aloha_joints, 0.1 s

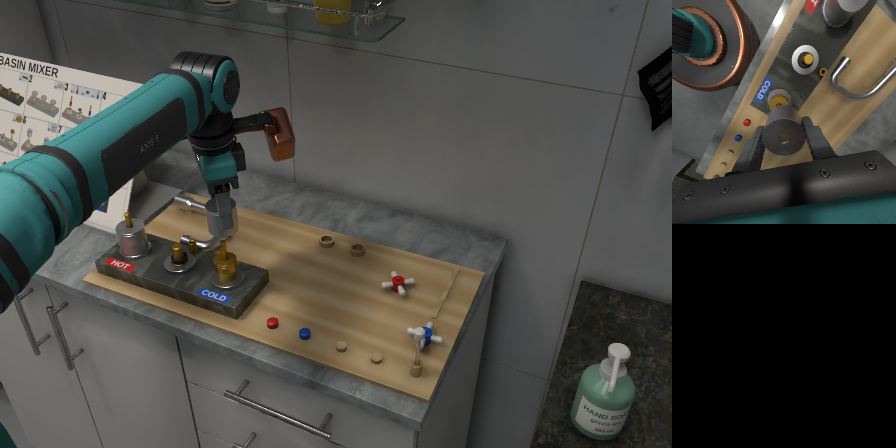R joints 8 -11 104 0 87 51, 539 -64 174, 0 0 -100, 85 52 0, 49. Base. Camera -285 -425 779, 80 17 -58, 20 -98 -1
[0.132, -0.192, 1.815, 0.000, 1.514, 0.887, 0.45, 0.000, 0.000, 0.000]

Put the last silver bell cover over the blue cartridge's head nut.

[0.134, -0.208, 1.837, -0.001, 1.511, 0.884, 0.36, 0.000, 0.000, 0.000]
